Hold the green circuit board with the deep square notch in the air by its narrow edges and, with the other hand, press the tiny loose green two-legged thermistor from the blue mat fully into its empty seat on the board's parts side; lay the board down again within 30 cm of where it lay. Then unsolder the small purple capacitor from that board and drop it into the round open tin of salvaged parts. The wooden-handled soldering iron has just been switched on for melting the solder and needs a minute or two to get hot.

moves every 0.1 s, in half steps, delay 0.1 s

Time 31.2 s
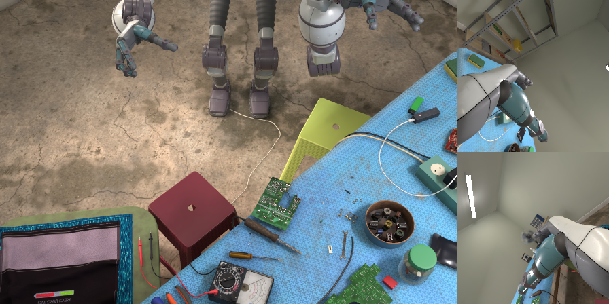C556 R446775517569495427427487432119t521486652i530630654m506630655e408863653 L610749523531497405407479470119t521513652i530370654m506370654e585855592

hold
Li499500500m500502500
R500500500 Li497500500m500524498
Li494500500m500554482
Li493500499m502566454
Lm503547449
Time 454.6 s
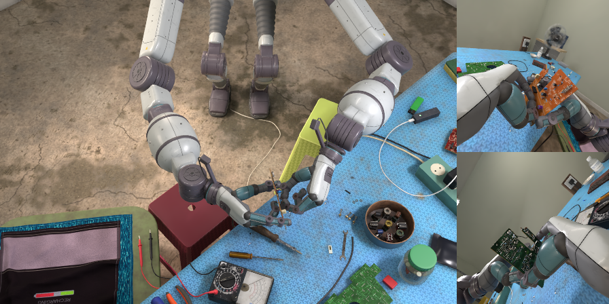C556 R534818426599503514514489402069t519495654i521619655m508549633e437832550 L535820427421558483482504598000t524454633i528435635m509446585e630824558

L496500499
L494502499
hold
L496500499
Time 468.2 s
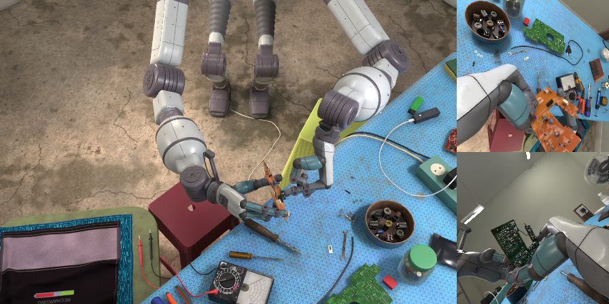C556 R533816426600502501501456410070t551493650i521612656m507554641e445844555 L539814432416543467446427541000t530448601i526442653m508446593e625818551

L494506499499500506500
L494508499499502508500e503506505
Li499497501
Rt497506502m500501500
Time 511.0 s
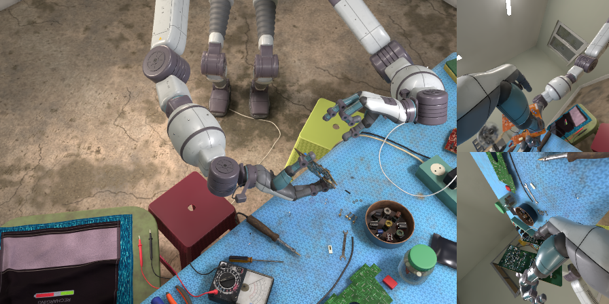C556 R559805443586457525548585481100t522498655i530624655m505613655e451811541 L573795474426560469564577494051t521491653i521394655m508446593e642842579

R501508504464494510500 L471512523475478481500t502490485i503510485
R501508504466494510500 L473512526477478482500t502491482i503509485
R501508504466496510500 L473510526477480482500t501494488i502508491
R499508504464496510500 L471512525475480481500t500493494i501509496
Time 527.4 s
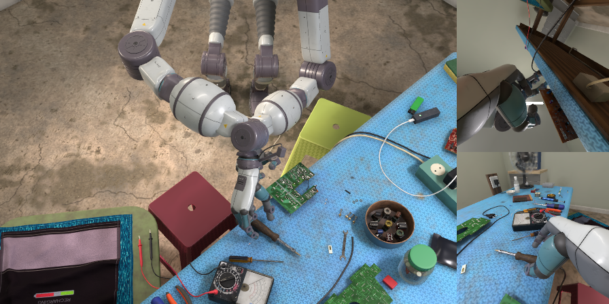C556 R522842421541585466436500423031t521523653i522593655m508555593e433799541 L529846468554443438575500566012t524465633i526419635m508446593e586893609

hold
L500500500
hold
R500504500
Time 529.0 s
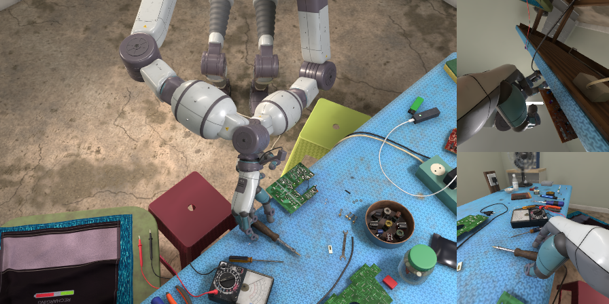C556 R523844421541585466436500423031t521523653i522593655m508555593e433800541 L529846468554443438575500566012t524465633i526419635m508446593e586893609

Rt500505500i500495500
Rt500505500i500495500
Rt499505500i500495500
Rt499505500i500495500
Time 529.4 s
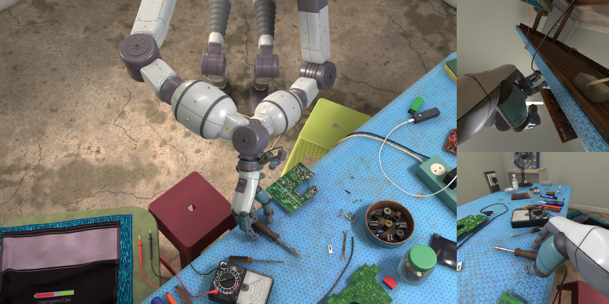C556 R523844421541585466436500423024t522527654i522589655m508554592e433800541 L529846468554443438575500566012t524465633i526419635m508446593e586893609

Rt500505500i501495500
Rt500505500i501495500
Rt500505500i501495500
Rt499505499i500495500
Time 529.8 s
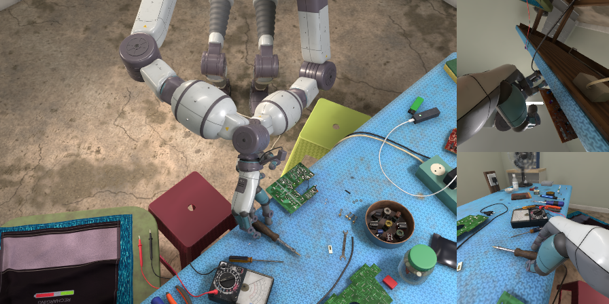C556 R523844421541585466436500423014t522534654i523582655m508554592e433800541 L529846468554443438575500566012t524465633i526419635m508446593e586893609

Rt499506499i500495500
Ri500495500
Rt500501500i501495500
Rt501505499i501493498
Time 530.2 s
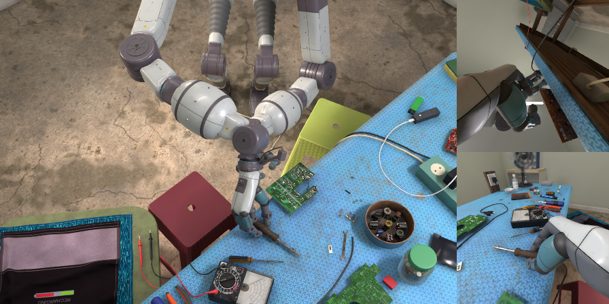C556 R523844421541585466436500423009t521537653i523578655m508554592e433800541 L529846468554443438575500566012t524465633i526419635m508446593e586893609

Rt502517495i503482494m500500496
Rt503529490i505473489
Rt503530488i505473488m500500496
Rt503531489i504471488m500500496
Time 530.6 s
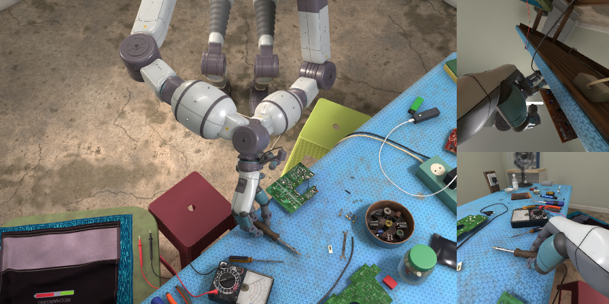C556 R523844421541585466436500423006t521539653i526576655m508555589e434800541 L529846468554443438575500566012t524465633i526419635m508446593e586893609

Rt504530489m501500496
Rt505529489m501500496
Rt508529489i495472487m500500496
Rt510528489m500500496
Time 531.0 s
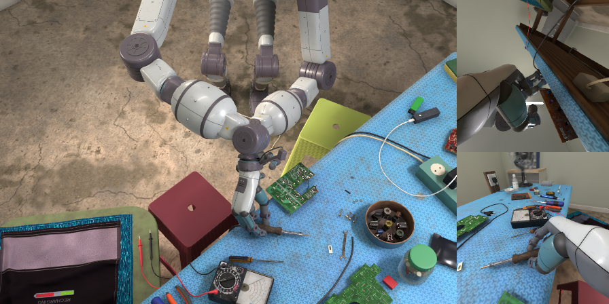C556 R523844421541585466436500423002t517541652i535573655m509555584e434799541 L529846468554443438575500566012t524465633i526419635m508446593e586893609

Rt511528490m500500496
Rt512528490m500501497
hold
Rt514529489i496471487m500501499
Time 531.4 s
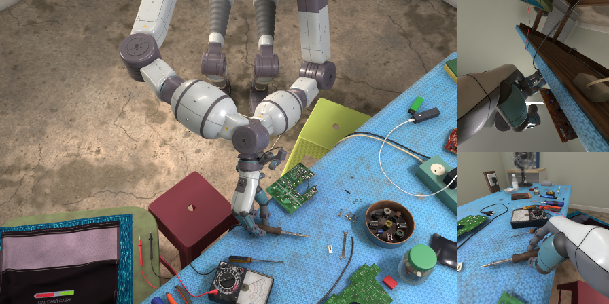C556 R523844421541585466436500423003t518541652i533573655m509555579e433799541 L529846468554443438575500566012t524465633i526419635m508446593e586893609

hold
hold
Rt511530488i503472488
hold
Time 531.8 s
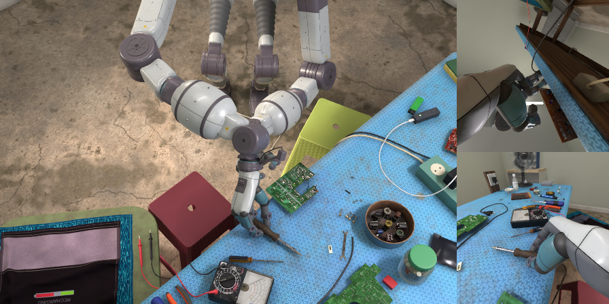C556 R523844421541585466436500423007t526539653i524575655m509556579e433800541 L529846468554443438575500566012t524465633i526419635m508446593e586893609

hold
Rt501530489
hold
Rt498529489
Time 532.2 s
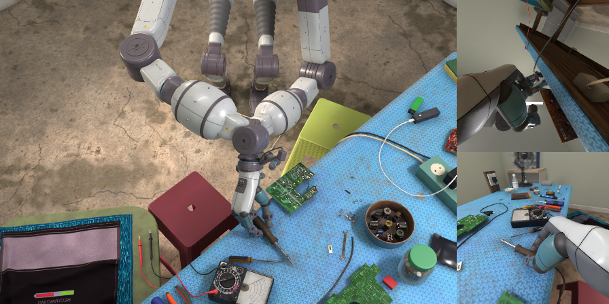C556 R523844421540585466436500423006t530540653i524576655m509556579e434800541 L529846468554443438575500566012t524465633i526419635m508446593e586893609

hold
hold
hold
hold
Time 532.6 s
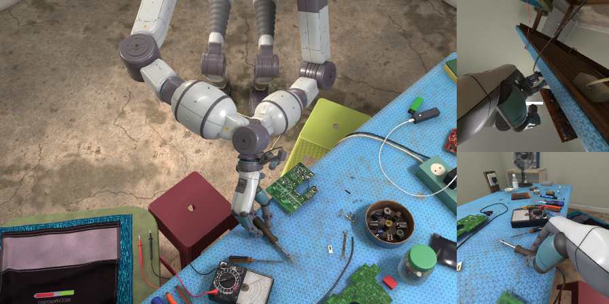C556 R523844421540585466436500423006t529540653i524576655m509556579e434800541 L529846468554443438575500566012t524465633i526419635m508446593e586893609

Rt498529489i505471488
hold
hold
hold
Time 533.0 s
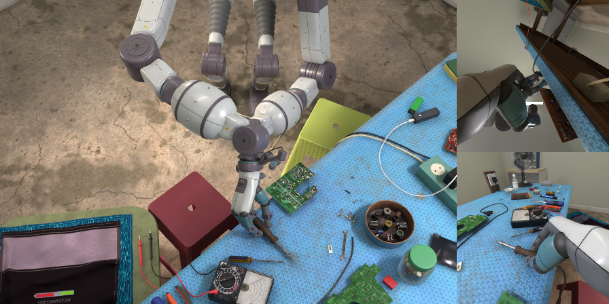C556 R523844421540585466436500423006t526540653i524576655m509556579e434800541 L529846468554443438575500566012t524465633i526419635m508446593e586893609

hold
hold
hold
Rt499529489i505470487
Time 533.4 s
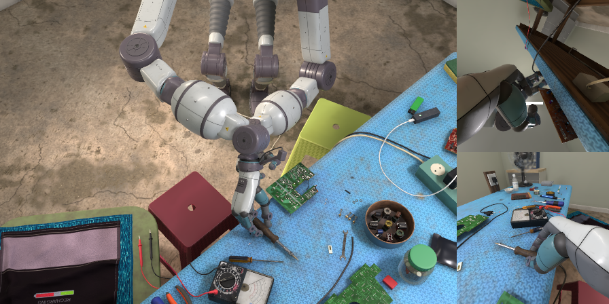C556 R523844421540585466436500423006t526540653i524576655m509556579e434800541 L529846468554443438575500566012t524465633i526419635m508446593e586893609

hold
hold
Rt507527490i493471487
Rt511527490i492473487
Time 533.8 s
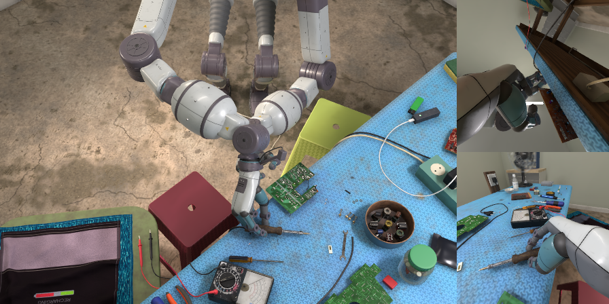C556 R523844421541585466436500423002t517542652i536572654m509556579e434799541 L529846468554443438575500566012t524465633i526419635m508446593e586893609

hold
Rt514528490
Ri505473489
hold
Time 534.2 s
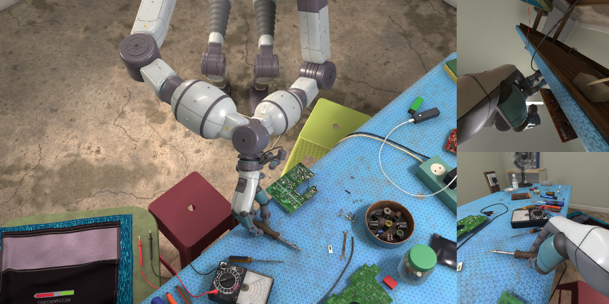C556 R523844421541585466436500423007t521538653i524575654m509556579e433800541 L529846468554443438575500566012t524465633i526419635m508446593e586893609

hold
Rt505532488
hold
hold
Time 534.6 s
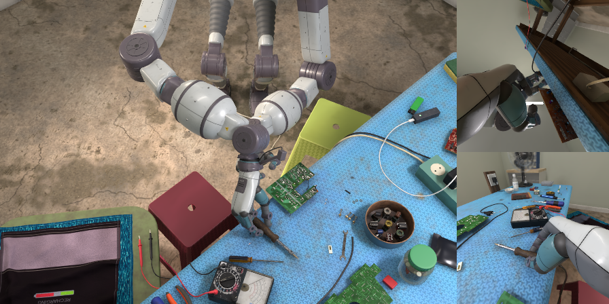C556 R523844421541585466436500423007t525538653i524575654m509556579e433800541 L529846468554443438575500566012t524465633i526419635m508446593e586893609

hold
hold
hold
hold
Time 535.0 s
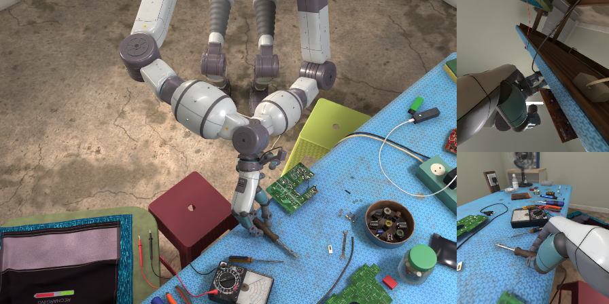C556 R523844421541585466436500423007t525538653i524575654m509556579e433800541 L529846468554443438575500566012t524465633i526419635m508446593e586893609

hold
hold
Rt503531488
hold
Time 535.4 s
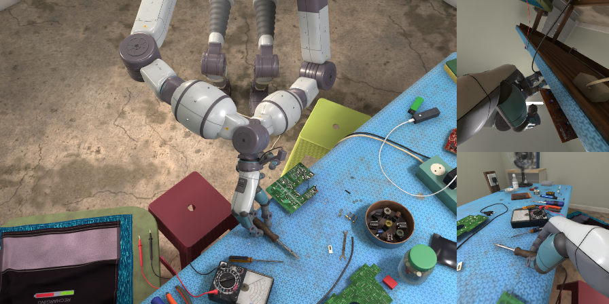C556 R523844421541585466436500423007t525538653i524575654m509556579e433800541 L529846468554443438575500566012t524465633i526419635m508446593e586893609

hold
hold
hold
hold
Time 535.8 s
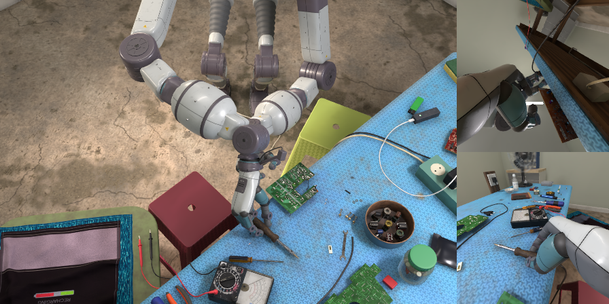C556 R523844421541585466436500423007t524538653i524575654m509556579e433800541 L529846468554443438575500566012t524465633i526419635m508446593e586893609

hold
hold
hold
Rt501529490i504475490 L510506490t500498500i500501500
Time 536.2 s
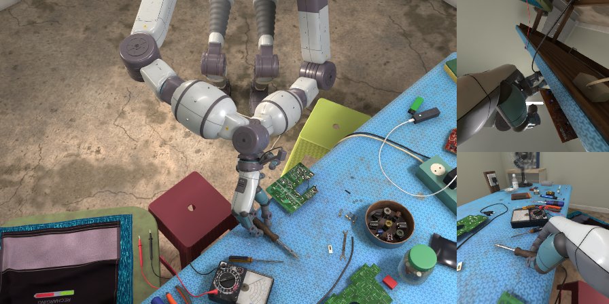C556 R523844421541585466436500423007t524538653i524575654m509556579e433800541 L529846468554443438575500566012t524465633i526419635m508446593e586893609

Rt501525491i503478491 L522510478t500495500i500504500
Rt501523493i503480493 L527512472t500498499i500502499m500500499
Rt501521493i503482493 L525510474t500501500i500501500
Rt501520494i503483494 L522504478t500499500i500502500
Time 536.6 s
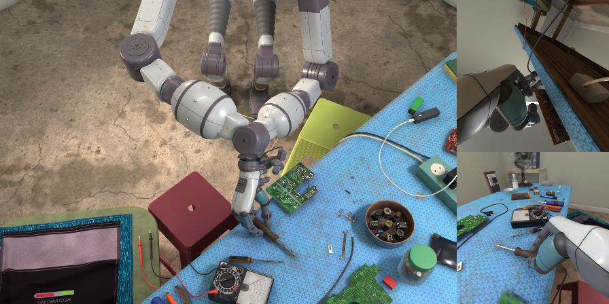C556 R523844421541585466436500423007t524538653i524575654m509556579e433800541 L534848463554443438575500566008t524462633i526421634m508446593e589891606

Rt501519494 L520502479t500499499m500500499
Rt501518495i503484495 L515500484t500501500i500500501m500500501
L510500488t500501500i500500501m500500501
Rt500517495i502485495 L508500489t500496499i500504498m500500499
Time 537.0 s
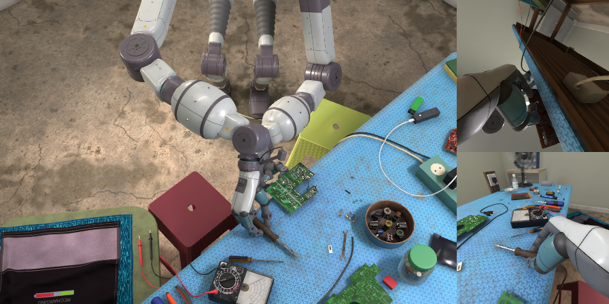C556 R523844421541585466436500423007t524538653i524575654m509556579e433800541 L538848459554443439575500566008t524462633i526422635m508446593e591890604

L506500491t500499501i500501500m500499500
Lt500499500i500502499
Lt500500501i500499501m500500501
L500500500
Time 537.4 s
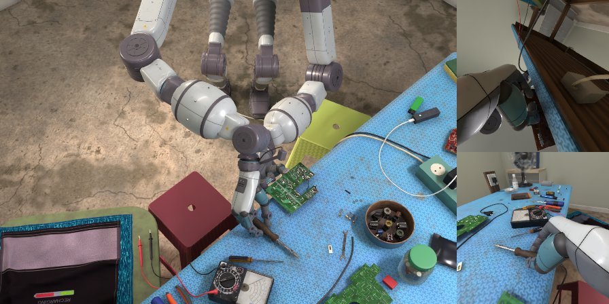C556 R523844421541585466436500423007t523538653i524576654m509556579e433800541 L539848458554443438575500566006t524461633i527424635m508445593e592890603

hold
hold
L502498498
L505496495
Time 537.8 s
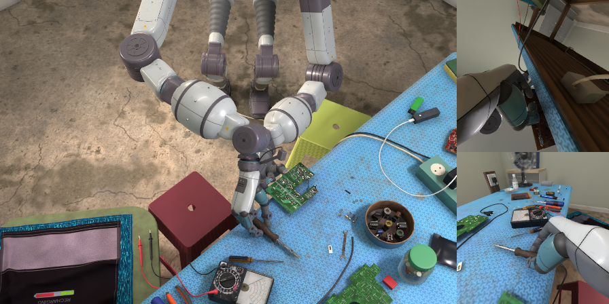C556 R523844421541585466436500423007t523538653i524576654m509556579e433800541 L539848458554443438575500566005t524461633i527424635m508446593e592890603

L505496493
L505498493
L505498495
L505496495
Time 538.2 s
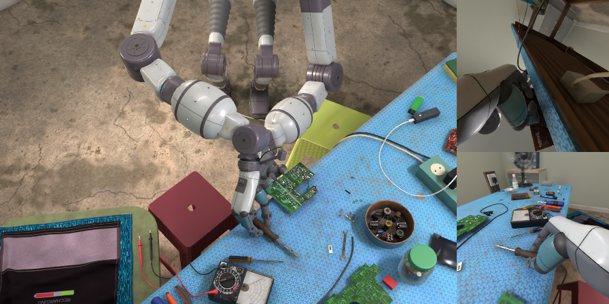C556 R523844421541585466436500423007t523538653i524576654m509556579e433800541 L540848457554443438575500566005t524461633i527424635m508446593e592889602

hold
L502498498
Rt499517495 L502498498
hold
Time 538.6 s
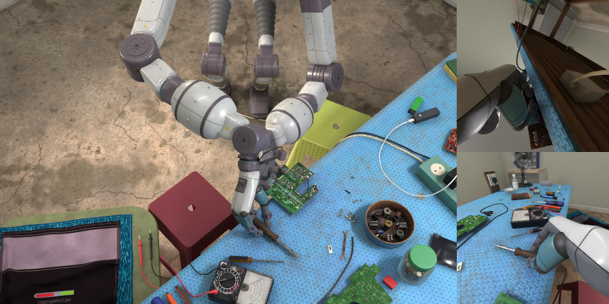C556 R523844421541585466436500423007t523538653i524576654m509556579e433800541 L541847456554443438575500566005t524460633i527424635m508446593e592889602

L500500498
hold
hold
hold
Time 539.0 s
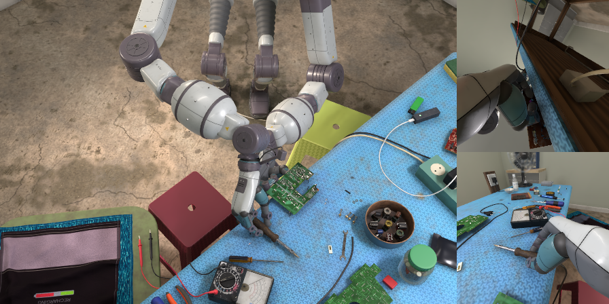C556 R523844421541585466436500423007t523538653i524576654m509556579e433800541 L541847456554443438575500566005t524460633i527424635m508446593e592889602

L500500500500502500500
L502502498500508500500
L502502498500512500500
L502500498500512500500
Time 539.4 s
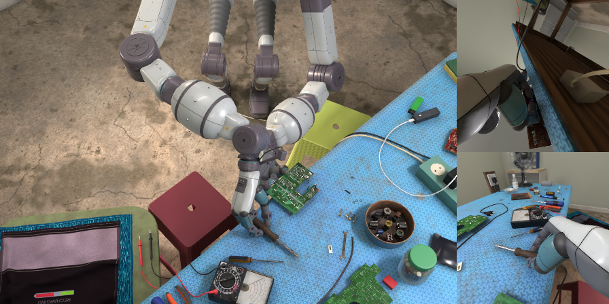C556 R523844421541585466436500423007t523538653i524576654m509556579e433800541 L541847456552443437577500563005t524460633i527424635m508446593e596888601

L500500498500510500500
L502498498
hold
hold
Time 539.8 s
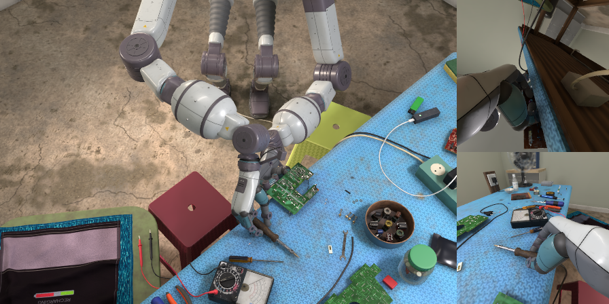C556 R523844421541585466436500423007t523538653i524576654m509556579e433800541 L541847455549443434581500559005t524460633i527424635m508446593e599887601

hold
Lt500496500i500503500
Lt500495500i501505500
Lt500495500
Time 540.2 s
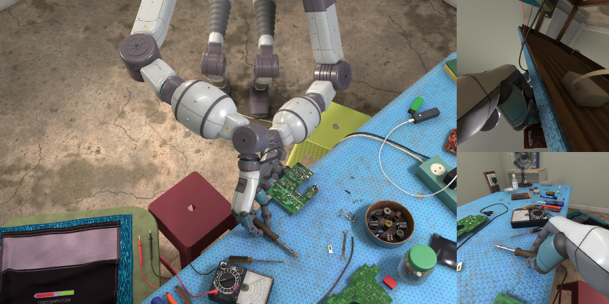C556 R523844421541585466436500423007t523538653i524576654m509556579e433800541 L541847455549443434581500559003t524458633i527425635m508446593e599887601

Lt500496500i501505500
Rt498516495 Li500505500
Lt499497500i499500500
Lt500499498i500502498m500500499
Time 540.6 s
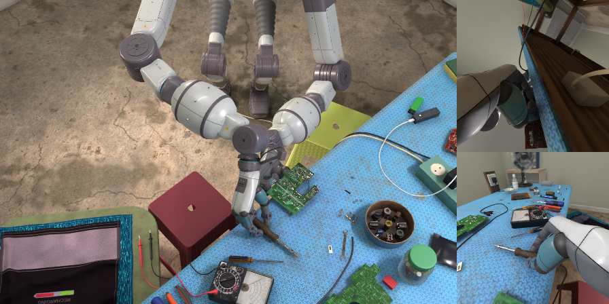C556 R523844421541585466436500423007t522538653i524576654m509556579e433800541 L541847455549443434581500559000t525455634i527430636m508446593e599887601

L500500500500502500500t501497497i501504497m500500496
Lt501495496i501507496
Lm500500496
Lt500494497i501506497m500500496
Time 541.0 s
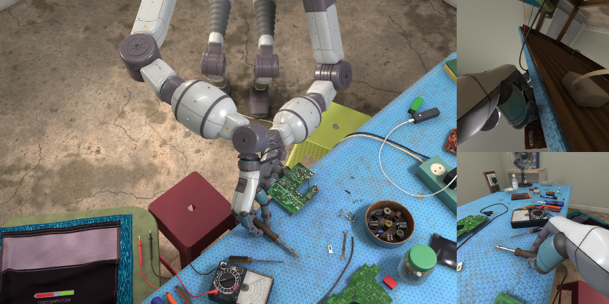C556 R523844421541585466436500423007t522538653i524575654m509556579e433800541 L541847455548443433581500558000t525454632i527431635m508446589e600886601

Lm500500496
Li501507497m500500496
Lt501493497m500500496
Lm500500496
